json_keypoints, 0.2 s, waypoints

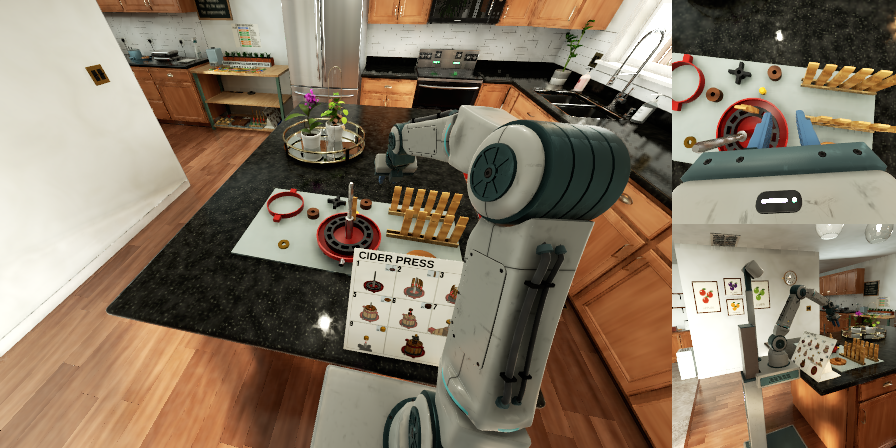R 677 124 284, 51 9 -85, 19 -98 1, 34. Base. Head 11 44. Camera 4 166 714, 71 14 -69, 19 -98 0
{"arm": {"points": [615.7, 113.3, 386.6, 672.3, 150.8, 284.1, 682.4, 98.0, 284.5]}, "base": [0.0, 0.0, 0.000], "head": [0.193, 0.768]}

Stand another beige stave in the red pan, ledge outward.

{"arm": {"points": [614.3, 114.5, 385.3, 679.5, 133.8, 282.9, 673.7, 80.3, 283.2]}, "base": [-0.1, 0.0, 0.000]}
